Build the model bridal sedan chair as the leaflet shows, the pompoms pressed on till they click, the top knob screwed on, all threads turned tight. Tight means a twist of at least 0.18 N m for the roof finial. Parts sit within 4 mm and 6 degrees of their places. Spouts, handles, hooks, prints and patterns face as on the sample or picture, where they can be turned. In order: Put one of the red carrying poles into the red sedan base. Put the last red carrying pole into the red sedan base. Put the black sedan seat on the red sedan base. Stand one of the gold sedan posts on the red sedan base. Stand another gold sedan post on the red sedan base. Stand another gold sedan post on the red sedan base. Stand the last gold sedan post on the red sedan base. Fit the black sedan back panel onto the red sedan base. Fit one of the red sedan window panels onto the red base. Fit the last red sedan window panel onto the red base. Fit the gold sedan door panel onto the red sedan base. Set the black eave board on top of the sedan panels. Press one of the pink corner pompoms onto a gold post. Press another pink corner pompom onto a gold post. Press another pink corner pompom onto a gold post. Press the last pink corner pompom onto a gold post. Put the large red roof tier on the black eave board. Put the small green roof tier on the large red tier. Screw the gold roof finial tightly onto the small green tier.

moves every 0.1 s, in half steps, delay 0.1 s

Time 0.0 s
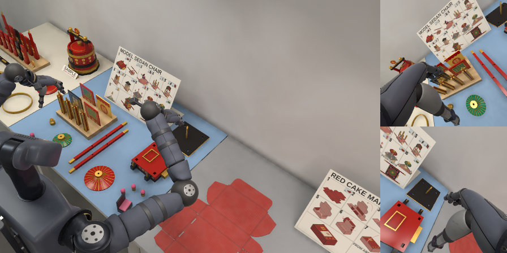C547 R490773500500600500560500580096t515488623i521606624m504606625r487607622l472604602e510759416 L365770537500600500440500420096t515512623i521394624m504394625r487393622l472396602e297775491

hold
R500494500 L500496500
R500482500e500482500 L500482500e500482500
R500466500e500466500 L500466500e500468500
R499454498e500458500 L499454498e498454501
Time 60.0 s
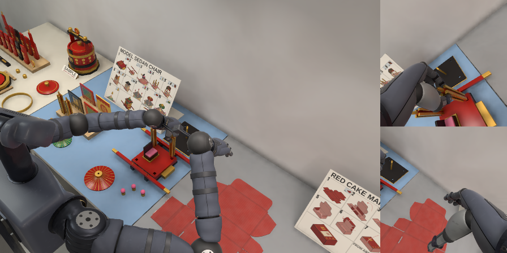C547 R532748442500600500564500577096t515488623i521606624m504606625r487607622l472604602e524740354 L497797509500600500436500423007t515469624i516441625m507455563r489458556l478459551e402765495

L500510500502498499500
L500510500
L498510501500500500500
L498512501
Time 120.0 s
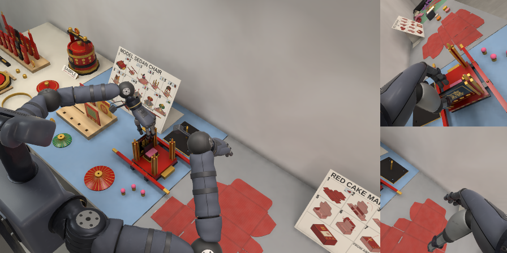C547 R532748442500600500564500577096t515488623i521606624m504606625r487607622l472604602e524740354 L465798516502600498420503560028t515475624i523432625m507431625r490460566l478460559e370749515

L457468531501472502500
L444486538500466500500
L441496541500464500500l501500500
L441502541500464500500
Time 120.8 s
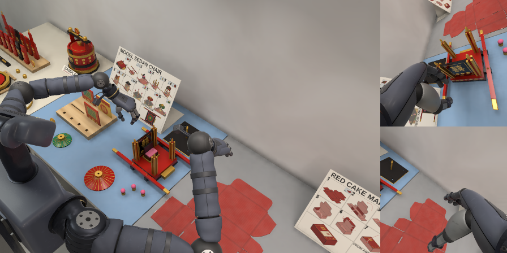C547 R532748442500600500564500577096t515488623i521606624m504606625r487607622l472604602e524740354 L442793533502600500401502514030t515475624i524431625m507431625r490460566l479461559e341744516

L441504541498464501500
L442504543500464500500
L442504543501464502500
L441504541501466502500
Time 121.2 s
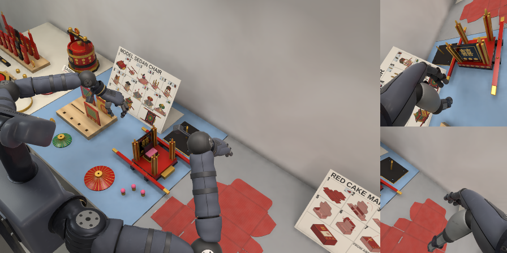C547 R532748442500600500564500577096t515488623i521606624m504606625r487607622l472604602e524740354 L429794542501600500401501486030t515475624i524431625m507431625r490460566l479461559e329742513

L441504541501466502500
L443504541500464500500
L443504541500464500500
L441504541501464502500
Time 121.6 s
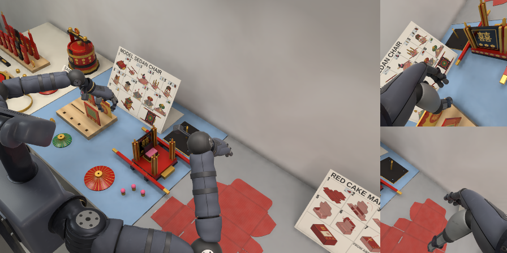C547 R532748442500600500564500577096t515488623i521606624m504606625r487607622l472604602e524740354 L416794551501600500408501460030t515475624i524431625m507431625r490460566l479461559e320741509

L441504541501466502500e469486486
L441506541500466500500e471484487
L443510541500466500500
L446516538501466502500
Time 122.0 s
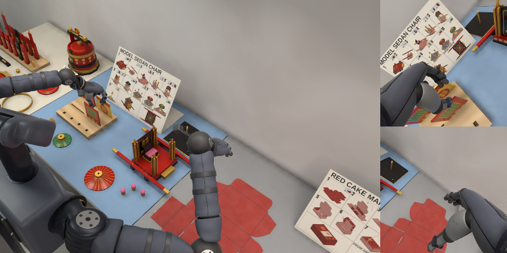C547 R532748442500600500564500577096t515488623i521606624m504606625r487607622l472604602e524740354 L403796560501600500422500437030t515475624i524431625m507431625r490460566l479461559e314738506

L459524530501472502500
L474530520500480500500
L486522510500490500500
hold
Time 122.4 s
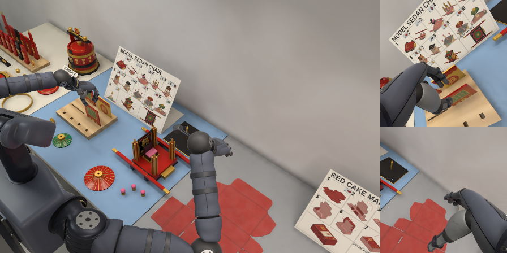C547 R532748442500600500564500577096t515488623i521606624m504606625r487607622l472604602e524740354 L395801566500600499435500424030t515475624i524431625m507431625r490460566l479461559e312739505

hold
hold
hold
L502512499t500497500i500503500m500504500
L502524499t500495500i500505500m500505500
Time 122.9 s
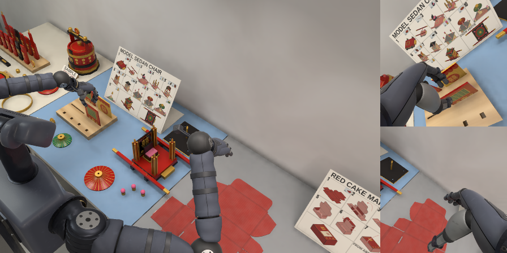C547 R532748442500600500564500577096t515488623i521606624m504606625r487607622l472604602e524740354 L395802566500600500435500424029t515475624i524431625m507431625r490460566l479461559e313739505

L500534500i500505500m500505500
L500534500t500496500i500505500m500505500
L500528500t500496500i500505500m500505500
L499518498i500505500m500505500
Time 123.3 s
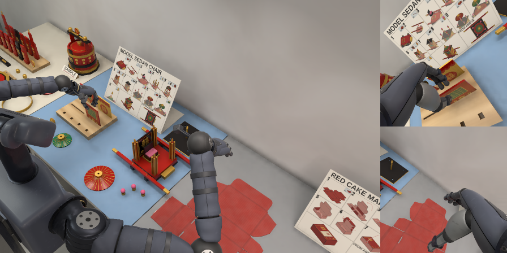C547 R532748442500600500564500577096t515488623i521606624m504606625r487607622l472604602e524740354 L395809566500600500435500424017t515470624i524438625m506438625r490460566l479461559e314741506

L499508498t500496500i500506500m500506500
Lt500496500i500506500m500506500
Lt500496500i500506500m500506500
Lt500496500i500506500m500505500
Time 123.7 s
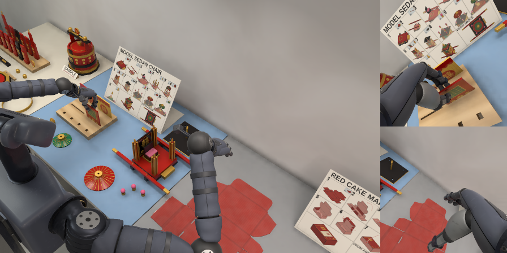C547 R532748442500600500564500577096t515488623i521606624m504606625r487607622l472604602e524740354 L395810566500600500435500424005t515465624i524445626m507445626r490460566l479461559e314741506

Lt500499500i500503500m500501500
Lt501495498i499502498m499502498
Lt501490497i498503498m499504497r500500497l500500498
Lt501488496i498504498m499505497
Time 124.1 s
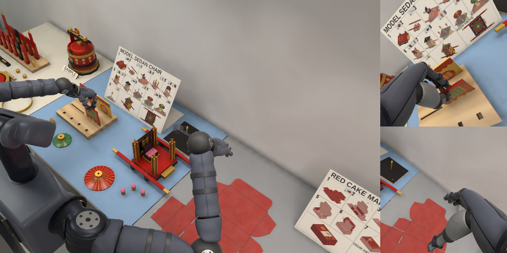C547 R532748442500600500564500577096t515488623i521606624m504606625r487607622l472604602e524740354 L395810566500600500435500424002t515464624i524447626m506447625r490460566l479461559e314741506

L500496500i499505498r500500497l501500497
L500480500i499506498m500506498r500500497
L500458500r500500497l501499498
L502440499m500506497r500500497l500500498
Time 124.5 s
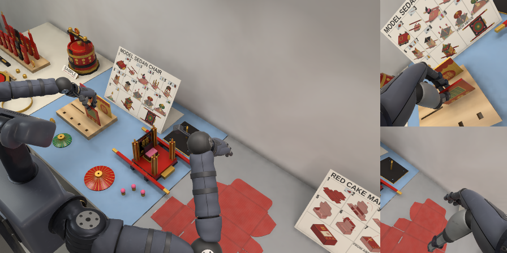C547 R532748442500600500564500577096t515488623i521606624m504606625r487607622l472604602e524740354 L395808566500600500435500424001t515463624i524447625m506447626r490460562l479461556e313740505

L505426496
L512414492r500500497l500500498
L525406487
L542410478502500499500
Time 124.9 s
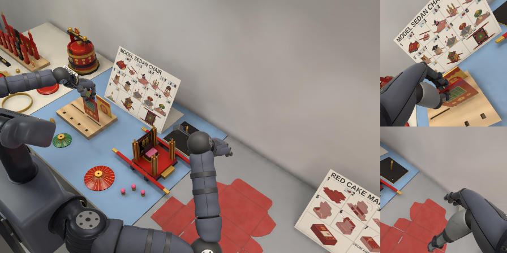C547 R532748442500600500564500577096t515488623i521606624m504606625r487607622l472604602e524740354 L397790565500600500435500424001t515463624i524447626m506448625r491460558l479461553e313737506

L556420470r499499499l500499498
L571436464e542488524
L580452459e549486526
L585468453501500498500r500499499l500499499
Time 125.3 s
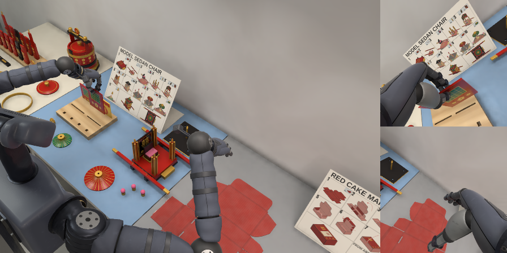C547 R532747442500600500564500577096t515488623i521606624m504606625r487607622l472604602e524740354 L410774558501600501435501424001t515463624i524447626m506448625r490459557l479460551e321734510

L588478452
L590482452
L590484452r500498499
L590484452501500498500
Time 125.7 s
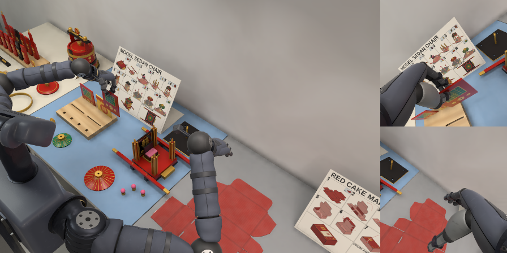C547 R532748442500600500564500577096t515488623i521606624m504606625r487607622l472604602e524740354 L430769548502600502435502424001t515463624i524447626m506448625r490458556l478459551e336734516

L590484452
L588484452e582490510
L588484452502502499500e585488505
L588484452e587488500
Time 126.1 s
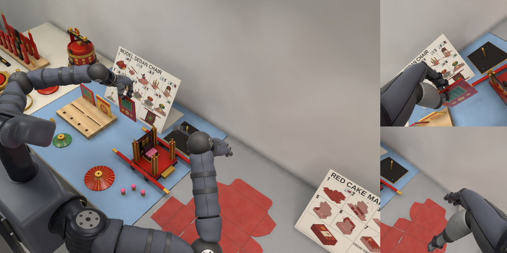C547 R532748442500600500564500577096t515488623i521606624m504606625r487607622l472604602e524740354 L450766538503600502435503424001t515463624i524447626m506448625r490457556l478459551e355733518

L590484450501500498500e592488495
L590484450
L590486452501500498500
L586490453
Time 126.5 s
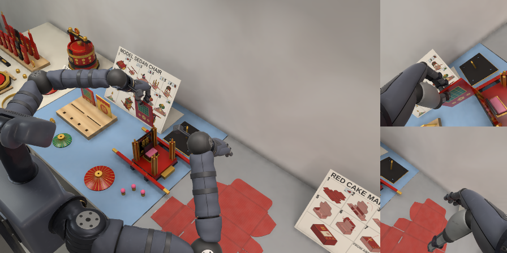C547 R532748442500600500564500577096t515488623i521606624m504606625r487607622l472604602e524740354 L470763527503600503435505424001t515463624i524447626m506448625r490457556l478459551e375731516

L581498454501500498500
L561512466
L538522479e536502486
L516516491
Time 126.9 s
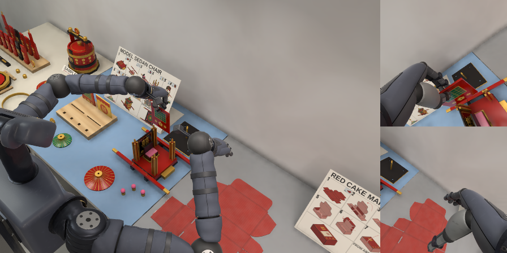C547 R532748442500600500564500577096t515488623i521606624m504606625r487607622l472604602e524740354 L486764518504600504435506424001t515463624i524447626m506448625r490457556l478459551e389731512

hold
hold
L498500501
hold
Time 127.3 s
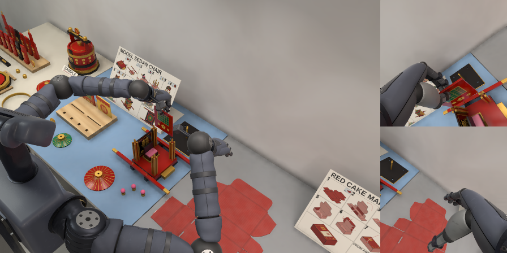C547 R532748442500600500564500577096t515488623i521606624m504606625r487607622l472604602e524740354 L487765518505600504435506424001t515463624i524447626m506448625r490457556l478459551e389731511

L498502499500502500500
L498502499501504502500
L498502499501504502500
L497502497501504502500
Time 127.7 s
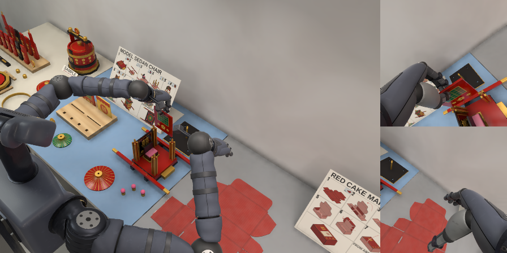C547 R532748442500600500564500577096t515488623i521606624m504606625r487607622l472604602e524740354 L487766518504600504434506425001t515463624i524447626m506448625r490457556l478459551e389731512

L497508497
L499516498500502500500
L500520500500502500500
L498518501
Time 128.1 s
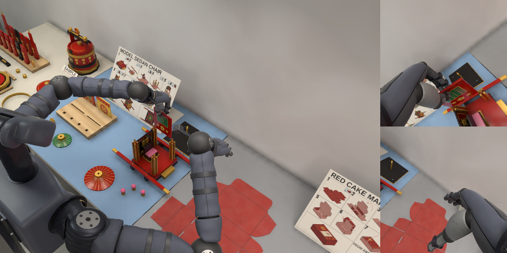C547 R532748442500600500564500577096t515488623i521606624m504606625r487607622l472604602e524740354 L486768517503600504432505427001t515463624i524447626m506448625r490457556l478459551e388733512

L498510501
hold
hold
hold
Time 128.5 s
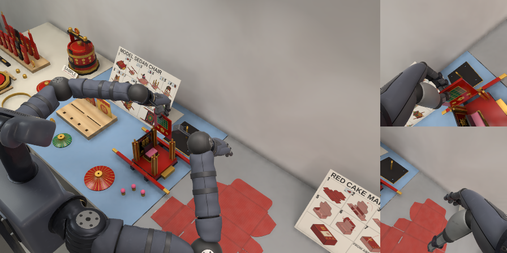C547 R532748442500600500564500577096t515488623i521606624m504606625r487607622l472604602e524740354 L486770517503600504432505427001t515463624i524447626m506448625r490457556l478459551e388734512

L499500498
L501500498500498500500
L501502498
L499504498
L500506500
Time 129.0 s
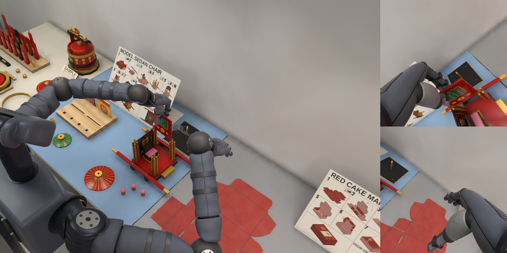C547 R532748442500600500564500577096t515488623i521606624m504606625r487607622l472604602e524740354 L486771517503600504432505426001t515463624i524447626m506448625r490457556l478459551e389734512

L500506500
L500508500
L500510500
L498510501
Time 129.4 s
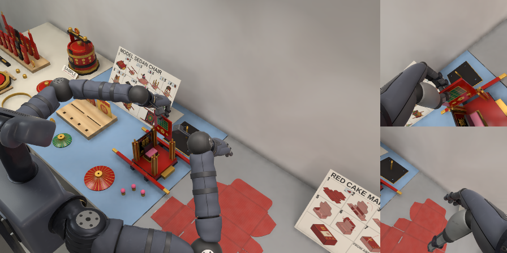C547 R532748442500600500564500577096t515488623i521606624m504606625r487607622l472604602e524740354 L486772517503600504432505426001t515463624i524447626m506448625r490457556l478459551e389735512

L498508501
Lt500490497
hold
hold
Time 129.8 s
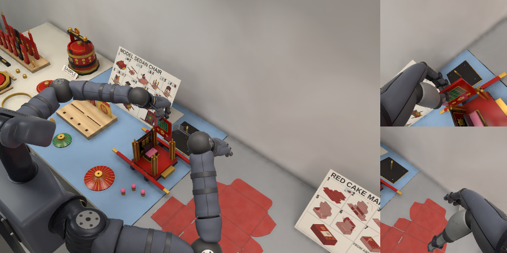C547 R532748442500600500564500577096t515488623i521606624m504606625r487607622l472604602e524740354 L486774517503600504432505426001t515463624i524447626m506448625r490457556l478459551e388736512

L499514498t500491497i499504498m500504498
L500530500t500493498i499503499m500503499
L500540500t500494498r500500501l500500501
L500544500
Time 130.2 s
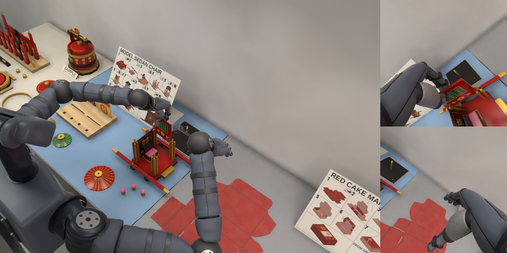C547 R532748442500600500564500577096t515488623i521606624m504606625r487607622l472604602e524740354 L486778517503600504432505426001t515463624i524447626m507447626r490457556l478459551e388739511

L500550500t499495499i500503499r500501502l501500502
L500554500500498500500m499503499e499524496
L500556500t500495499r500501502l501501502e499522496
L500554500i499502499e499522496
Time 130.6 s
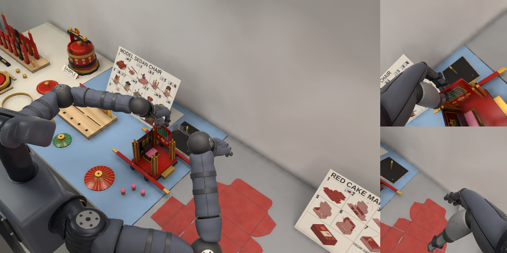C547 R532748442500600500564500577096t515488623i521606624m504606625r487607622l472604602e524739354 L486790517503600504433505426002t514464624i524447626m506447626r490458558l479459553e388744511

L500546500t500496498
L500532500r500500501
L500518500m500502498l500500501
hold
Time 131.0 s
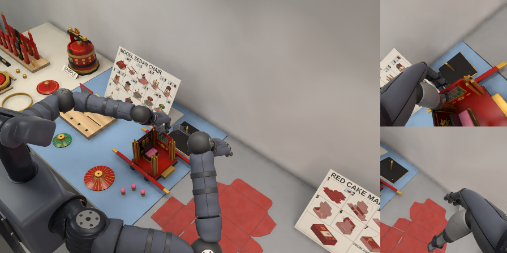C547 R532748442500600500564500577096t515488623i521606624m504606625r487607622l472604602e524740354 L486799517503600504433505426002t514464624i524447625m506447626r490458559l479460554e388748510

Lm500502499
hold
L498498501
hold
L500502500
L500508500
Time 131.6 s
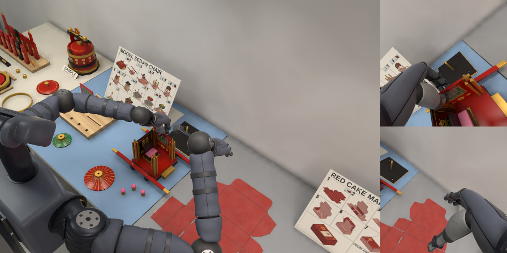C547 R532748442500600500564500577096t515488623i521606624m504606625r487607622l472604602e524740354 L486799517503600504433505426002t514464624i524447625m506447626r490458560l479460554e388748510

L500512500
L500514500
L499514498
L498512499
